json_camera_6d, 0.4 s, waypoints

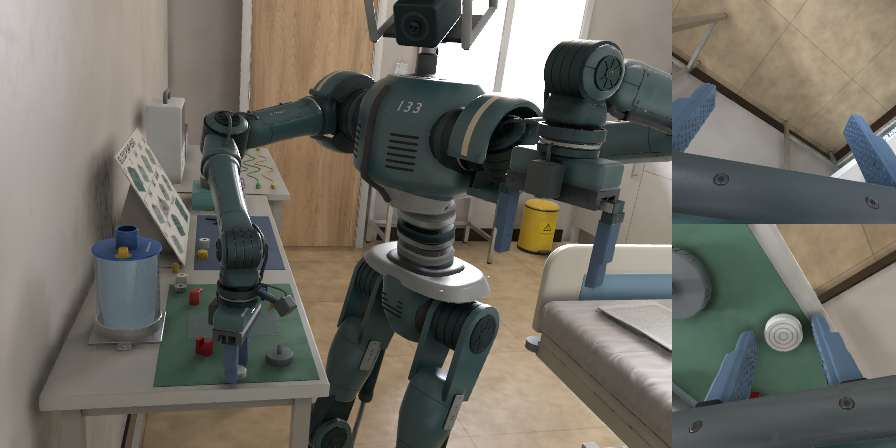R -165 236 966, -8 95 31, -14 29 -94, 47. L 241 39 667, -8 95 29, 60 28 -75, 110. Base. Camera 544, 8 -95 -30
{"right": {"position": [-0.165, 0.236, 0.966], "rotation": [0.986, 0.120, -0.113, -0.144, 0.294, -0.945], "gripper": 0.047}, "left": {"position": [0.241, 0.039, 0.667], "rotation": [0.793, -0.115, 0.598, 0.603, 0.280, -0.747], "gripper": 0.110}, "base": [0.000, 0.000, 0.000]}

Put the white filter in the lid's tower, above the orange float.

{"right": {"position": [-0.165, 0.237, 0.966], "rotation": [0.986, 0.120, -0.113, -0.144, 0.292, -0.945], "gripper": 0.027}, "left": {"position": [0.241, 0.038, 0.667], "rotation": [0.798, -0.118, 0.590, 0.597, 0.287, -0.750], "gripper": 0.110}, "base": [0.000, 0.000, 0.000]}
